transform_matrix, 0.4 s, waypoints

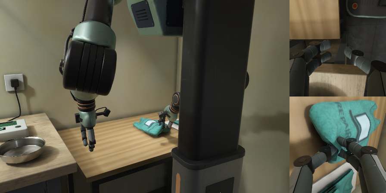R 452 -185 60, 63 5 -77, 77 7 63, 0, tips 0 -8 145, 12 5 148, -12 4 147. L 209 277 142, 14 -5 -99, -99 1 -14, 22, tips 0 20 145, 12 -19 147, -12 -19 146. Base. Camera -580 445 520, 87 -43 -24, -44 -90 1
right matrix: -0.089 0.771 0.630 0.452 0.996 0.071 0.054 -0.185 -0.003 0.632 -0.775 0.060; gripper: 0.000; thumb: 0.000 -0.008 0.145; index: 0.012 0.005 0.148; middle: -0.012 0.004 0.147
left matrix: -0.013 -0.990 0.138 0.209 -0.998 0.005 -0.055 0.277 0.053 -0.138 -0.989 0.142; gripper: 0.022; thumb: 0.000 0.020 0.145; index: 0.012 -0.019 0.147; middle: -0.012 -0.019 0.146
base: 0.000 0.000 0.000

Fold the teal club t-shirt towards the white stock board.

right matrix: -0.089 0.755 0.650 0.414 0.996 0.067 0.058 -0.189 0.001 0.652 -0.758 0.034; thumb: 0.000 0.019 0.127; index: 0.012 -0.020 0.134; middle: -0.012 -0.017 0.134
left matrix: -0.013 -0.990 0.138 0.209 -0.999 0.005 -0.054 0.277 0.053 -0.138 -0.989 0.142; gripper: 0.023; thumb: 0.000 0.021 0.145; index: 0.012 -0.020 0.147
